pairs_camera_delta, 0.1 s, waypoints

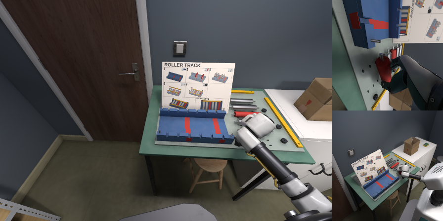R 441 102 692, 71 47 52, -25 -52 82, 29, tips 16 26 124, 23 69 125, 5 69 125, -10 41 57, -22 41 52. Base. Camera 653, 0 -71 -71

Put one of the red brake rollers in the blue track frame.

position x=-31 y=-22 z=-13 rotation rx=-4.0 ry=-9.7 rz=-8.4 grip=-14 thumb thumb_x=+1 thumb_y=+31 thumb_z=-12 index index_x=-1 index_y=-16 index_z=-5 middle middle_x=+0 middle_y=-15 middle_z=-5 ring ring_x=+0 ring_y=+0 ring_z=+0 little little_x=+0 little_y=+0 little_z=+0 | base forward=+0 left=+0 turn_left=+0.0
